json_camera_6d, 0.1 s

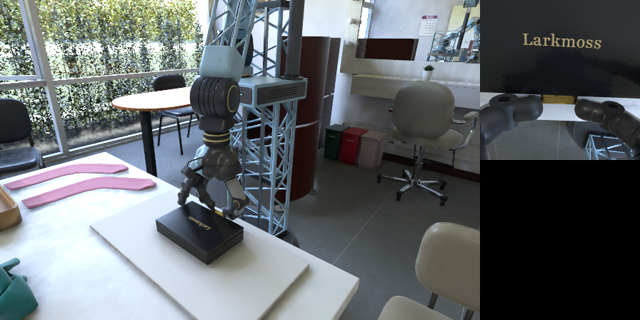R -52 124 722, 0 92 39, -75 -26 60, 32, tips 0 -30 158, 30 106 171, 0 25 160, -30 106 171. Base. Camera 438, 1 -92 -38
{"arm": {"position": [-0.052, 0.124, 0.722], "rotation": [-0.658, 0.293, -0.694, -0.753, -0.261, 0.603], "gripper": 0.032, "thumb": [0.000, -0.030, 0.158], "index": [0.030, 0.106, 0.171], "middle": [0.000, 0.025, 0.160], "ring": [-0.030, 0.106, 0.171]}, "base": [0.000, 0.000, 0.000]}

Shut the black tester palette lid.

{"arm": {"position": [-0.052, 0.125, 0.723], "rotation": [-0.658, 0.292, -0.694, -0.753, -0.261, 0.604], "gripper": 0.017, "thumb": [0.000, -0.027, 0.157], "index": [0.030, 0.105, 0.171], "middle": [0.000, 0.022, 0.159], "ring": [-0.030, 0.106, 0.171]}, "base": [0.000, 0.000, 0.000]}
